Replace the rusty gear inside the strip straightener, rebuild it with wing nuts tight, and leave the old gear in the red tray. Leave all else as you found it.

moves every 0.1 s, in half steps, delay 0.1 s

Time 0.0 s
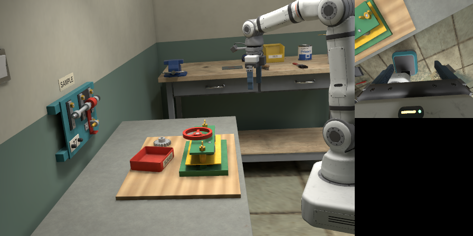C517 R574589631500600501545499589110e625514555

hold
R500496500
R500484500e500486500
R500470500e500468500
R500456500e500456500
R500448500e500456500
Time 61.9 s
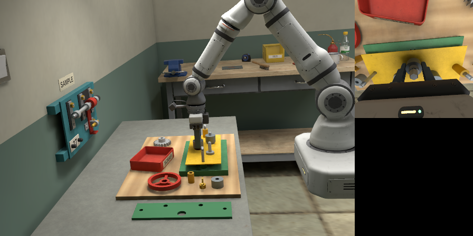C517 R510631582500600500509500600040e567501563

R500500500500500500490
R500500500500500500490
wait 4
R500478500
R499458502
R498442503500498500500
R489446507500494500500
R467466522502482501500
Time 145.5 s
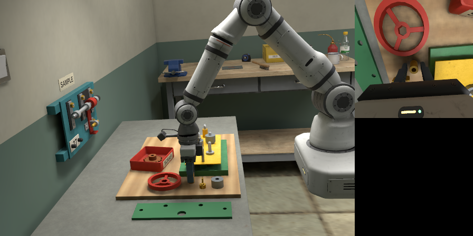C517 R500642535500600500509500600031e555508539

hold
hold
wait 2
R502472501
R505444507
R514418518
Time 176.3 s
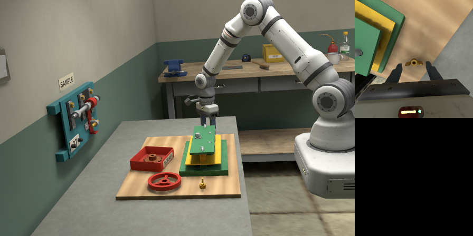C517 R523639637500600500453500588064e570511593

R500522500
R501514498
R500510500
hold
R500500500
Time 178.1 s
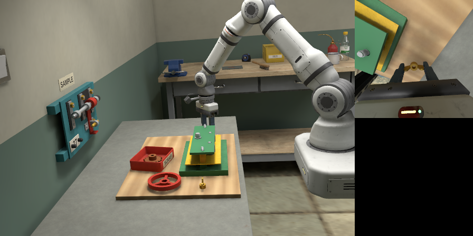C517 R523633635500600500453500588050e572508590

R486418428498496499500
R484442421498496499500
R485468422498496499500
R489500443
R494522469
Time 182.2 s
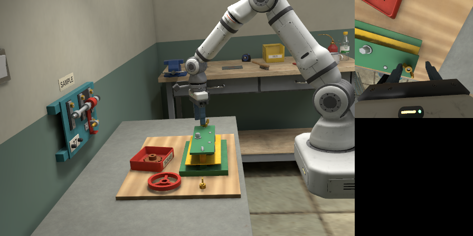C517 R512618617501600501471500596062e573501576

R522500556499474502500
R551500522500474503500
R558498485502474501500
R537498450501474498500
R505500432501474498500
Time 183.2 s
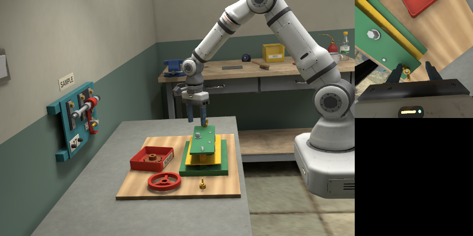C517 R509619614501600501430500572063e571502576

R521500555499474502500
R551500522502474501500
R561500487502474501500
R541500451500474500500
R515500430498474499500
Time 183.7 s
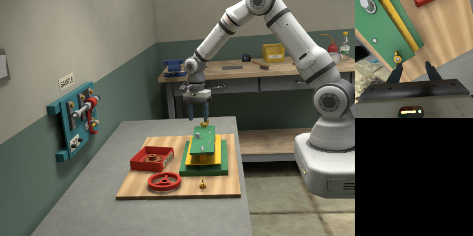C517 R514619622500600501415499553061e574502579

R472500435500472497500
R442500457500474500500
R434502499500474500500
R448500533500474500500
R483500553499474502500
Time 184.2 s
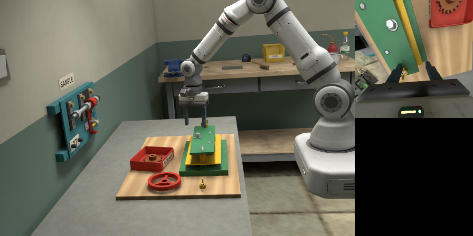C517 R507619611501600501405500531063e570502574

R521500555499474502500
R552500528502474501500
R563500491500476500500
R556500452500484500500
R537500437
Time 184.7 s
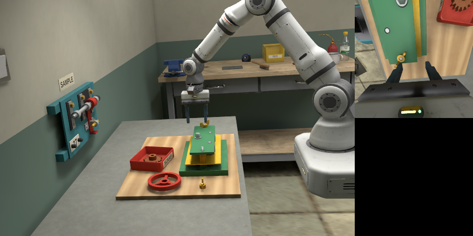C517 R513619618500600500400500508061e573502577

R521502463
R513504503
R507504521
hold
hold
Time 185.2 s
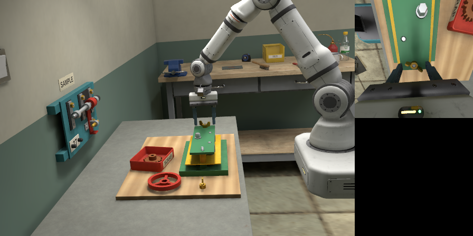C517 R519620613500600500400500506062e576498574

R500500500500500500472
hold
hold
hold
hold
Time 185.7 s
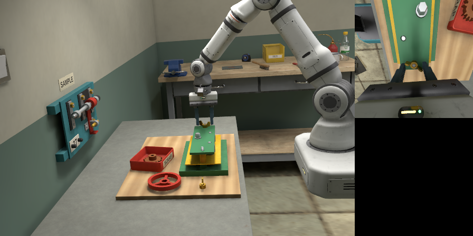C517 R518620613500600500400500506041e576499574

hold
hold
hold
R500498500500532500500
R500500500500562500500
R500500500500576500500
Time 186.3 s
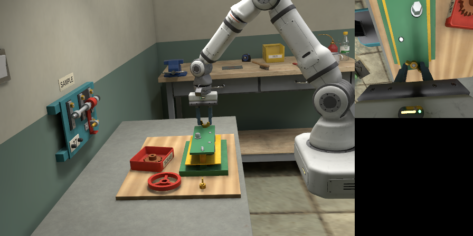C517 R518620613500600500402500520034e576499574

R500500500500578500500
R500500500500578500500
R500500500500576500500
R500500500500562500500
R500500500500544500500
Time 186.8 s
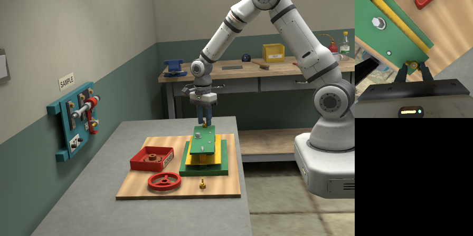C517 R518620613500600500436500577035e576499574

R500500500500530500500
R500500500500520500500
R500498500500512500500
hold
hold
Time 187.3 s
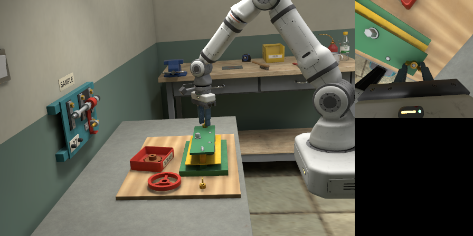C517 R518620613500600501451500587035e576499574

R500498500500488500500
R500496497500474500529
R498478483
R498462463500500500500
R495466432500514500500
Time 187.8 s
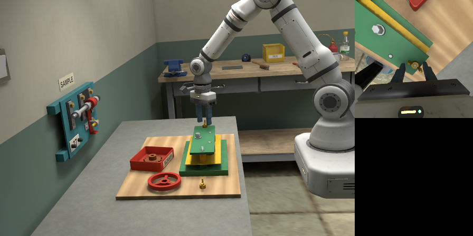C517 R518617611500600501441499581051e577498573

R492482410500522500500
R488496396500526500500
R490502393498526499500
R490504393498526499500
R490506393500526500500
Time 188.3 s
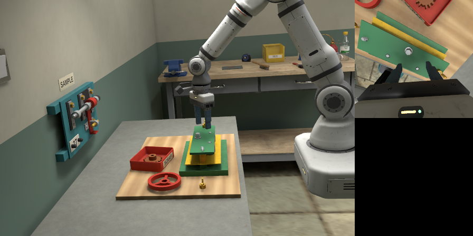C517 R516614586500600501458499591064e580493562

R490506393500524500500
R490506393499524502500
R490506393497526500500
R490506393498526499500
R489506392500526500500
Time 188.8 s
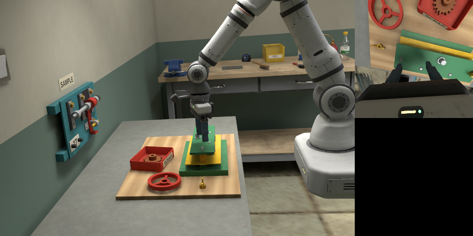C517 R513616558500600501480499598064e580492551

R489510394499524502500
R490524400497524500500
R491540409497522500500
R491562421500518500500
R494574437500514500500
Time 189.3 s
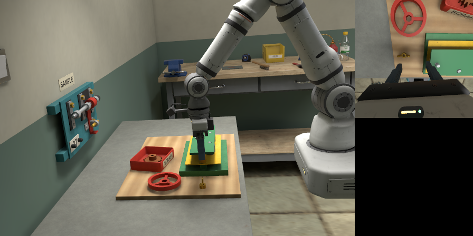C517 R510622532500600501502499600064e574495540

R497572459498510499500
R497558478497506500500
R500534490
R502514497
R500502500
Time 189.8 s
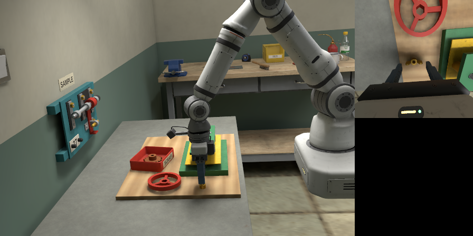C517 R509637524500600500508500600064e563502534

hold
hold
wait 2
R500516500
R500530500
R500532500
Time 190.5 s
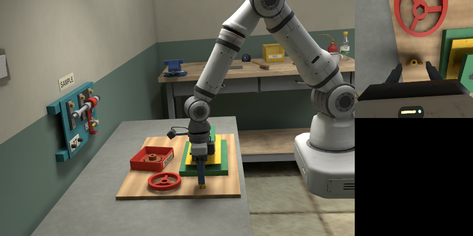C517 R509638524500600500508500600064e562503534

R500522500
R502514501
R502510501
R500506500
hold
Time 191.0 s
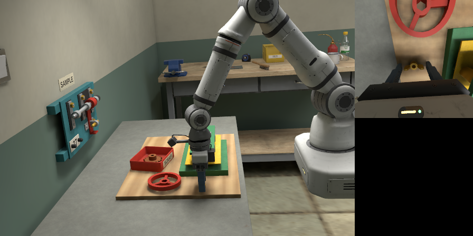C517 R509644524500600500508500600064e558506533

hold
R500498500500500500475
hold
hold
hold
hold
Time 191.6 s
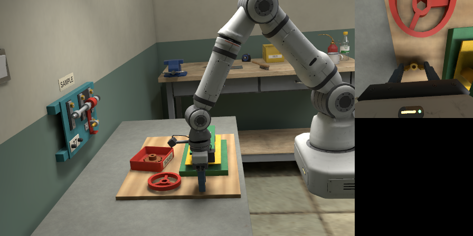C517 R509644524500600500508500600051e558506533

hold
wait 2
R502476501500498500500
R501450506500496500500
R502426520502488501500
R504416534500478500500
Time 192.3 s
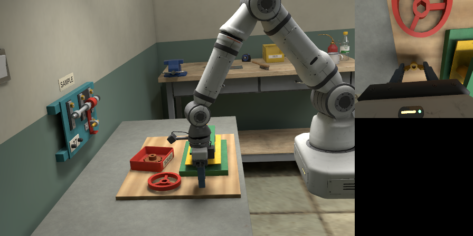C517 R509639524500600500507500600050e561504534

R505414545500470500500
R505420555500464500500
R505434565501458498500
R506450573501452498500
R506470573500452500500
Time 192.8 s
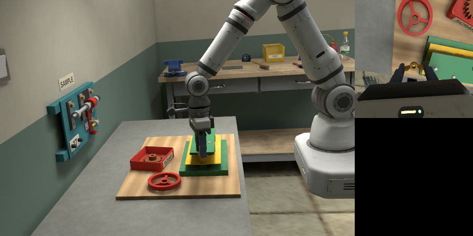C517 R510619537500600500478500598050e576494542

R508488565500456500500
R505510542501470498500
R501526521501486498500
R501526506
R502516501
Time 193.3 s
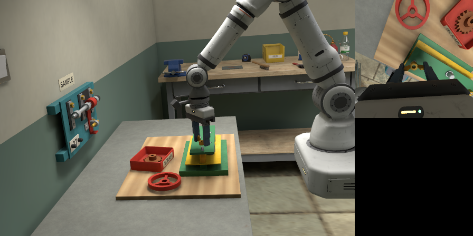C517 R512617550501600500449500586050e577493547

R500510500
R500510500
hold
hold
R500500500500546500500
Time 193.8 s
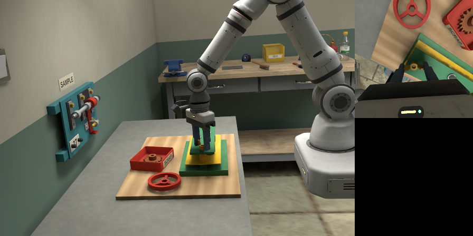C517 R512621550501600500449500586050e575494547

R500500500500592500500
R500500500502614501500
R500500500502608501512
R500500500500570500500
hold
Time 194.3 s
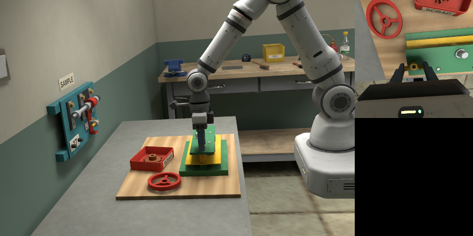C517 R512621550500600500518500598050e576494547

R500500500502504501500
hold
R500500500
hold
hold
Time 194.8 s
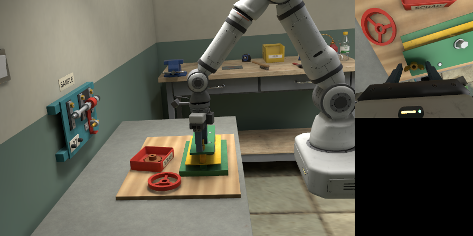C517 R512621550500600500530500595062e576494547

hold
R476488504
R455478505
R460484489
R488496473500498500500
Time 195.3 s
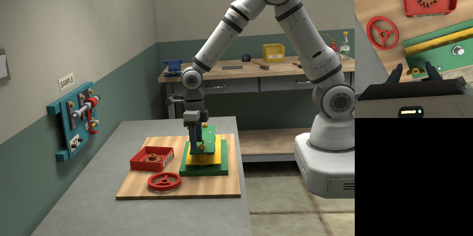C517 R506618551500600500530500595062e574495547

R530498478500490500500
R560498491500480500500
R563498478500474500500
R547500450500474500500
R507500437500474500500
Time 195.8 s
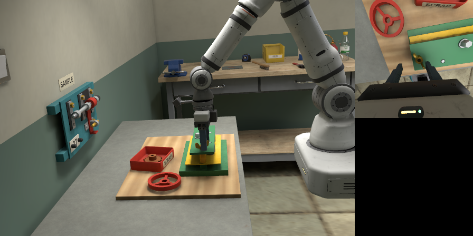C517 R515618545500600501515499599062e579492545

R474502446500474500500
R448502479498474499500
R445502515498474499500
R469500549500474500500
R504500567500474500500
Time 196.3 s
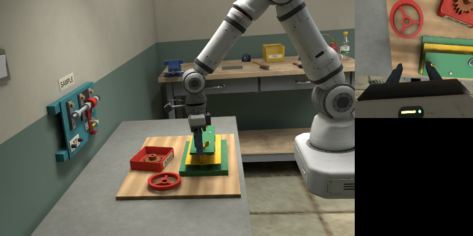C517 R507618539500600500492500600062e575494542

R542500553499474502500
R566500529500474500500
R568498488502474501500
R553498455502474501500
R513500442501474498500
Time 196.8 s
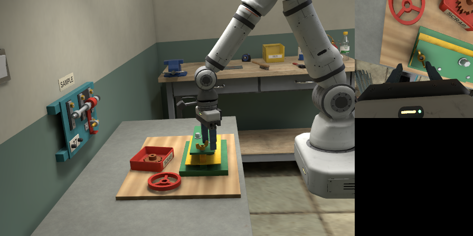C517 R519618545499600500469499595062e582491545

R477502446500474497500
R449502478498474499500
R443500514500474500500
R465500551499474502500
R497500569499472502500
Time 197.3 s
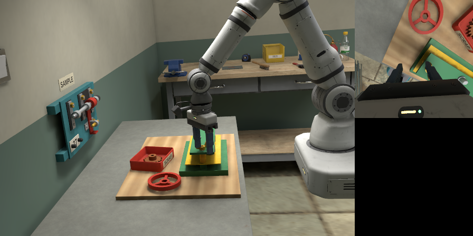C517 R511618540500600501447499585061e578493542

R536500561500474500500
R564500535500474500500
R569500493500474500500
R554500461500474500500
R513500444501474498500
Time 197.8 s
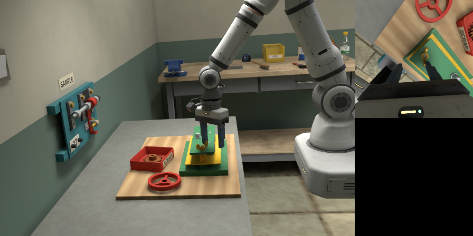C517 R522619548500600500428500570062e584490546

R478500447501474498500
R449502478500474500500
R440502511500474500500
R459500549500474500500
R487500568499474502500
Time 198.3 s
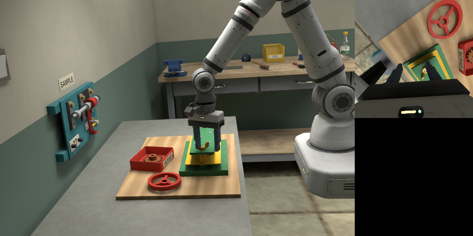C517 R515619542501600501414500551061e579492543

R528500565499474502500
R559498541500474500500
R566498501500474500500
R552500467502474501500
R519502446501474498500
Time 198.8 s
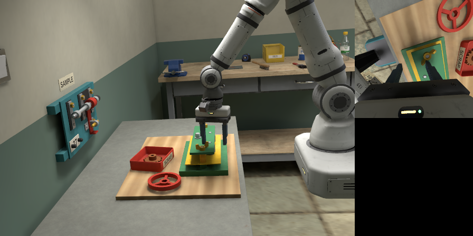C517 R524619551500600500404500529062e584490548

R481500447501474498500
R447500474498474499500
R436502510500476500500
R446502546499484502500
R463502563
